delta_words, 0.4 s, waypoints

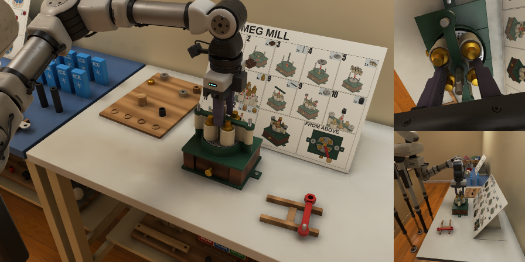R 54 498 726, 0 100 0, 48 0 87, 40. Base. Camera 645, -1 60 80, 100 1 0

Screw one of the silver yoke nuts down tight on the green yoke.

R left 6 up 60 away 21 ccw 3 B500500500
